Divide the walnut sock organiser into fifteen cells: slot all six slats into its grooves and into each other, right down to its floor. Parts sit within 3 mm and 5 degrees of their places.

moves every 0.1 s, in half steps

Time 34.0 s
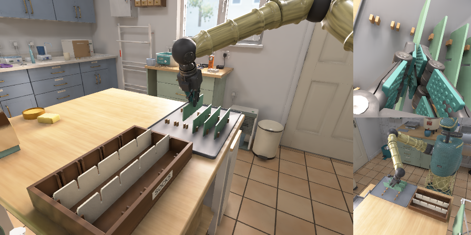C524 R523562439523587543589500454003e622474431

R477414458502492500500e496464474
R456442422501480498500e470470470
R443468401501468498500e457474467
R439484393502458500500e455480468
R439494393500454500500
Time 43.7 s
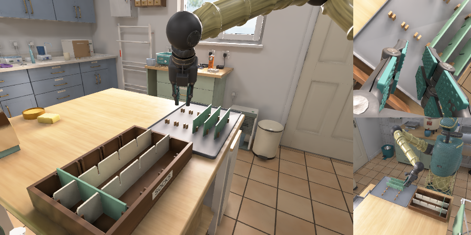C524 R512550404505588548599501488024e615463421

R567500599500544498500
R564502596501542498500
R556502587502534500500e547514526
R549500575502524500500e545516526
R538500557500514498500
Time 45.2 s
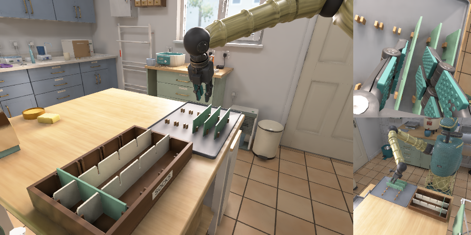C524 R533559434522588543588500453024e632470431

R503574497
R501560498e485528514
R501542498
R500528500
R500514500
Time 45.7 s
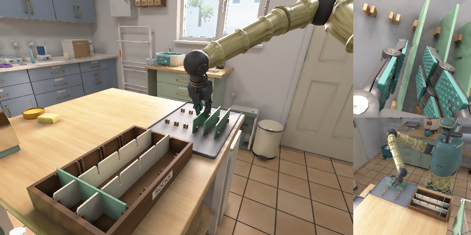C524 R533574434522588543589500453024e628476434

R500508498
hold
hold
R500498500500500500476
hold
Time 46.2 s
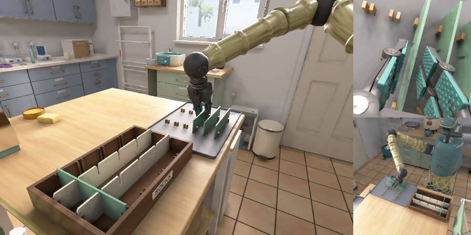C524 R533575434522588543589500453021e628476434

hold
hold
hold
hold
R500474498
R500446498
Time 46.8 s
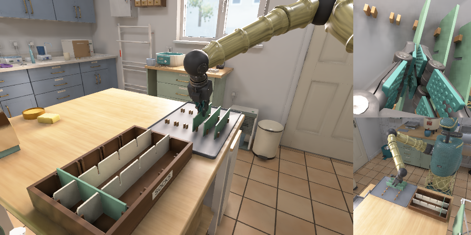C524 R533572434522588543589500454003e628476434

R499416496
R496400491500498500500
R474414459500488498500
R449442426501476498500e464470470
R432468407502464500500e449478469
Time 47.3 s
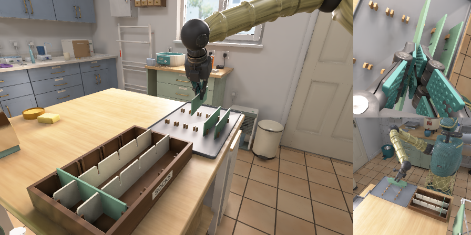C524 R526551423517587546594500465003e629466428

R429486402502454500500e448482472
R432494399500448500500e448486473
R430498398500448502500e450490473
R428500398500448502500e448494473
R430502398500448500500e448496473
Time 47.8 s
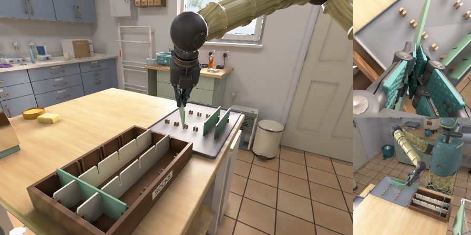C524 R506550395494587550599500513003e613462419

R430502400500448500500e449498475
R428500400499448502500
R428500398499448502500
R430502398499446502500
R430502398500446502500
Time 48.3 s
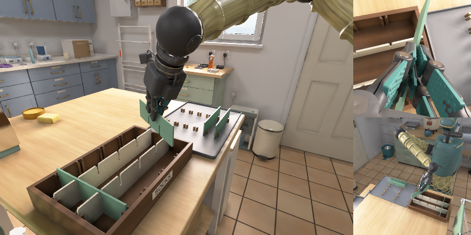C524 R487550367471587541582500558003e598462411

R430502398500448502500
R430504398499448502500e446524480
R431506402499450502500
R440512416499460502500
R450514430499472502500
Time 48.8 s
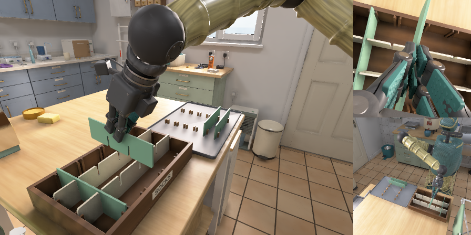C524 R470552342457586526551500586003e583467404

R465520449499484502500
R480522470
R491516488
hold
hold
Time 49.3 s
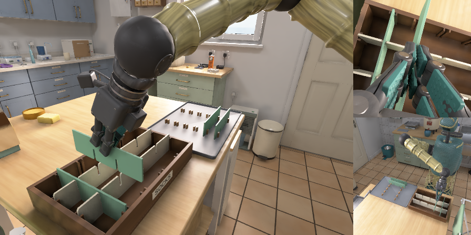C524 R466556336455586523547501588003e577470400

hold
R502502500
R502506500500498500500
R500510500
R500510500
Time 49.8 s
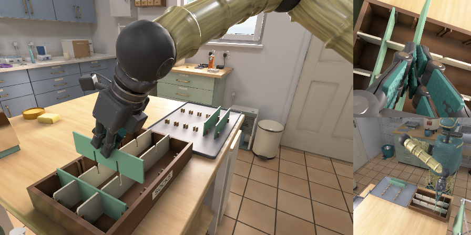C524 R466557336454586523546501589003e577470400

R500510500
R500510500
R500512500
R500512498
R500510498
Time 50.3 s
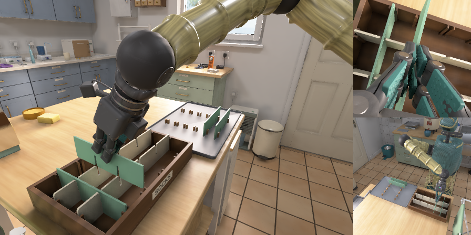C524 R466560336454586523546501589003e576471400

R502510500
R502512500
R500510500
R501508498
R501508498
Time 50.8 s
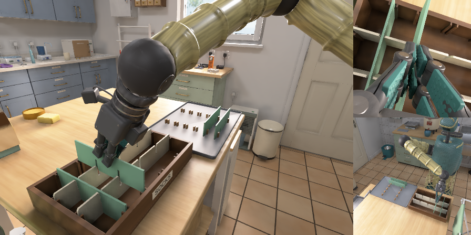C524 R467563336454586523546501589003e575472400

R502510500500500498500
R500510500499500496500
R498510500499500496500
R498510500
R498510500500500498500
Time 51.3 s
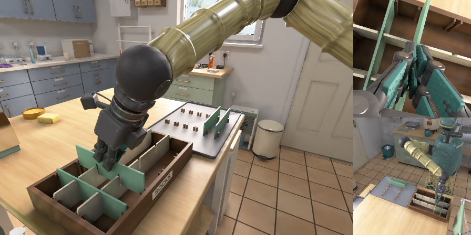C524 R466566336456587522546500589003e574474401

R498510500
R500510500
R502512500
R500512500
R500510500
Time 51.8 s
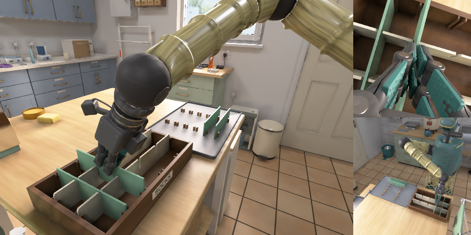C524 R466569336457588522546501589003e573475401

R500510500
R500510500
R500512500
R500512500
R502510500
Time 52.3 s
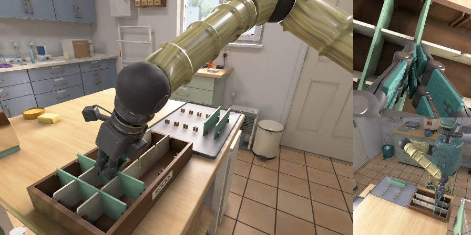C524 R466572336457588522546500589003e572477401

R502510500
R500510500
R500512500
R500510500
R500512500
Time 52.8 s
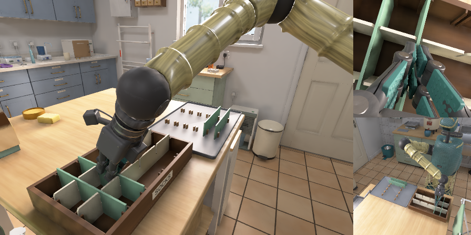C524 R466574336457587522546501589003e571478401

hold
R500500500
hold
hold
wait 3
R500500500500500500518
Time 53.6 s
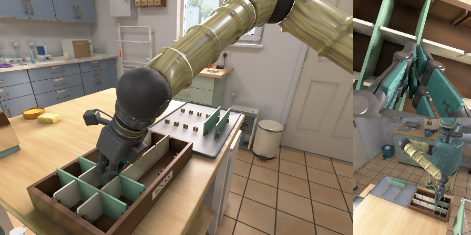C524 R466574336457587522546500589003e571477401

hold
hold
hold
R500492500
R500472500
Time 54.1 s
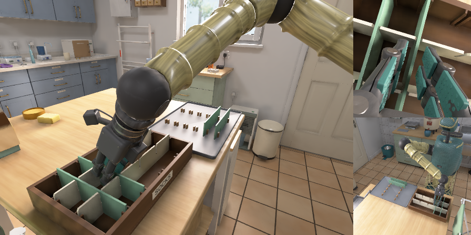C524 R466574336457587522546500589024e571477401

R502446501
R511420510500504500500
R523412525500512498500
R544426555500526498500
R562450578500538500500
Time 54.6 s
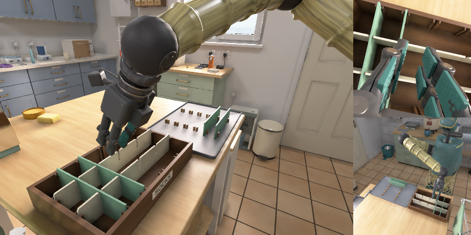C524 R471555342460588526555500584024e581468403

R571472590500546500500
R574486593500548498500
R574494593500550498500e559486531
R576498595500550498500e557490531
R576500595501550498500e556490528
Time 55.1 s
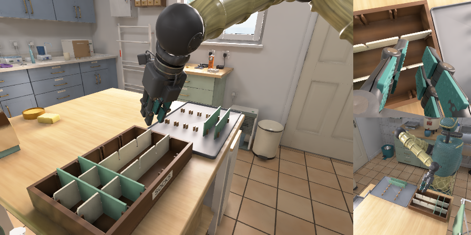C524 R491550368474588540585501552024e599462411

R576502595501552498500
R576502595500550498500
R576502595500550498500
R576500593501550498500
R576500591501550498500e556506528
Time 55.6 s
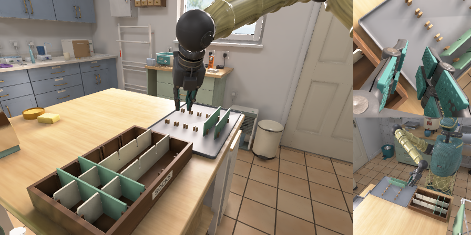C524 R512550394495588547600501508024e616460419

R576500593500550498500e559510531
R576502595500550498500e559510529
R576502593500550498500e558512527
R570502586501546498500e558514525
R562500576501534498500
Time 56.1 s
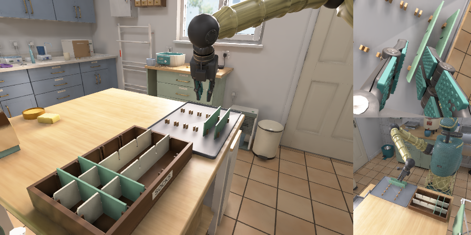C524 R532550418517589543593500463024e633464427

R550502562502522500500
R536500545502512500500
R524500529
R512500514
hold
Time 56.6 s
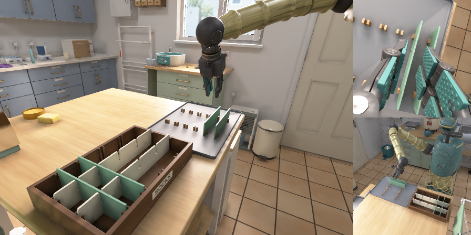C524 R541550430521589541589500454024e642466430

hold
hold
R500500500
R500508500
R503526497
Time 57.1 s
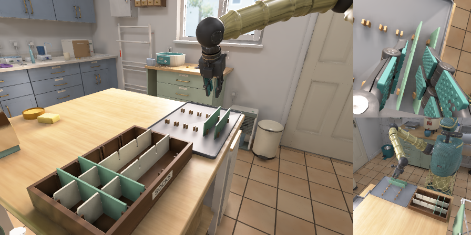C524 R541551430521588541589500454024e642466430

R507550494
R509570494
R507578496e486532520
R503572497
R500558500
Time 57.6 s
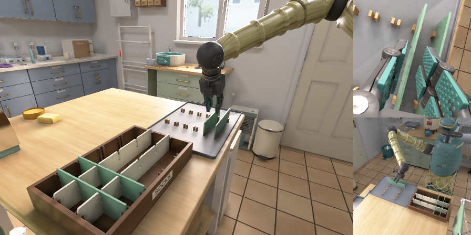C524 R543569429522588541589500454024e638473434

R500538498
R500524498
R502514500
R500506500
hold
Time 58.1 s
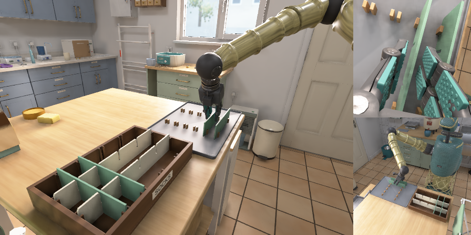C524 R543576429522588541589500454024e636475435

R500498498500502500476
hold
hold
hold
hold
hold
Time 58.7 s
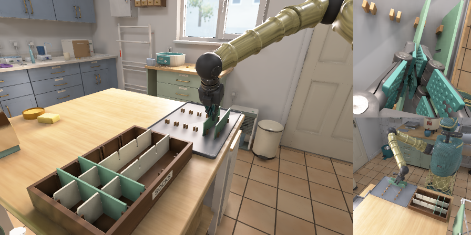C524 R543575429522588541588500453003e636475435

R500476500
R500450498
R500420498
R494404493500498500500
R472414468500486500500e499468478
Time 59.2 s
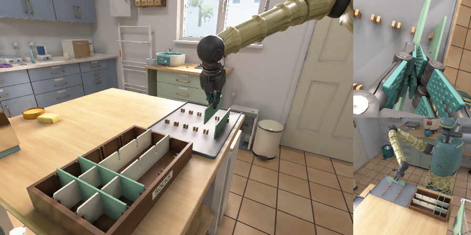C524 R542560428521589541589500454003e640469432

R446438439502474500500e467472475
R433466426501462498500
R429482420502454500500
R430492422500450502500
R430498422500448502500
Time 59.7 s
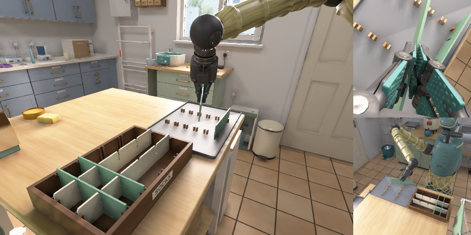C524 R525550409506588547599500488003e629462425

R427500421500448500500
R429500419500448500500e452502487
R429500419499448502500
R429502420499448502500
R427502421500448502500
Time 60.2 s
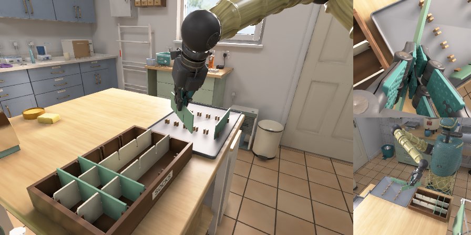C524 R506550388483588545593500536003e615462419

R427502419500448502500
R429502420499448502500
R432502422499448502500
R432504422499448502500
R430506422499450502500e451528493
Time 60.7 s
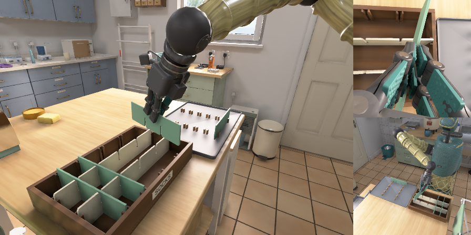C524 R487550366463587532566500575003e601464415

R438512431499460502500e451528491
R448516440499472502500e454522489
R463520458499482502500
R477522475
R489514490500498502500
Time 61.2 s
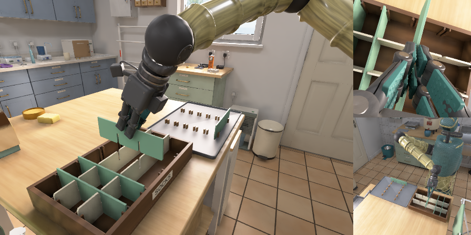C524 R475555352456587522547501588003e590469412

R497504497
hold
hold
hold
R500504500
R500508498
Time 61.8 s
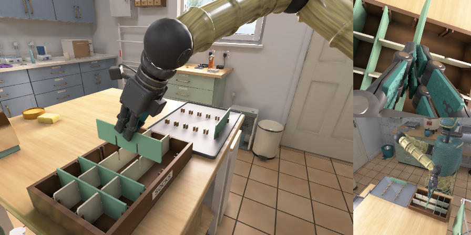C524 R474556351456587522547501588003e589470411

R500512498
R500512500
R502510500
R502510500
R500512500
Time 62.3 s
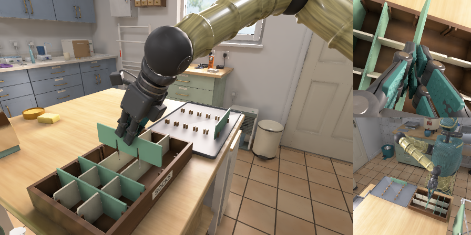C524 R475559351455587522547501588003e588471411

R500512500
R500512500
R500510500
R500510498
R501510498
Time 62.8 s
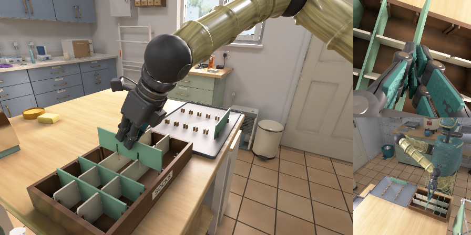C524 R474562351456587522547501588003e587472411

R503508497
R502508500500500498500
R500508500
R498510500500500498500
R498510499500500498500
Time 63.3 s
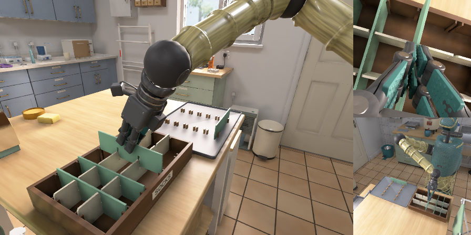C524 R475564351456587522547501588003e586473412

R498510500499500496500
R500512500
R500512500
R500510500
R500510500
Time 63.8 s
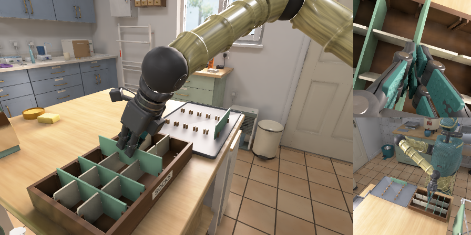C524 R474568351458588521547501589003e585474412

R500512498
R500510498
R500510500
R500510500
R500512500
